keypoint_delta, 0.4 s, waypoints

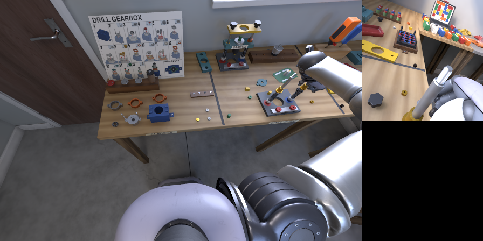R 550 486 420, 16 91 38, 92 1 -40, 21, tips 13 16 105, 13 63 106, 5 36 62, -8 34 55. Base. Head -6 63. Camera 615, 0 89 45, 100 0 0

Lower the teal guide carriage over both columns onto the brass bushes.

R489469477497501501505501498t500500500i500499500m500500500r500500501 B500500500 E500499
